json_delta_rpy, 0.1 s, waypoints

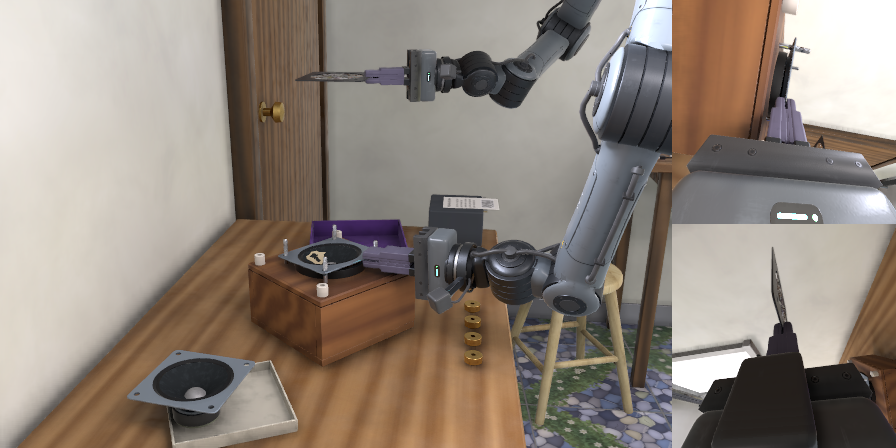R 505 -99 345, 95 32 0, 0 0 -100, 1. L 417 285 127, 98 -20 -6, 6 -1 100, 2. Base. Camera 219 1211 508, 25 -91 -33, -97 -26 -2

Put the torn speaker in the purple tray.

{"right": {"position": {"x": 0.3, "y": 0.1, "z": 0.4}, "rotation": {"roll": 0.0, "pitch": -0.2, "yaw": 0.0}, "grip": 0.00}, "left": {"position": {"x": 0.3, "y": 0.7, "z": 28.6}, "rotation": {"roll": -0.1, "pitch": -0.5, "yaw": 0.0}, "grip": 0.00}, "base": {"forward": -0.3, "left": 0.5, "turn_left": 0.0}}
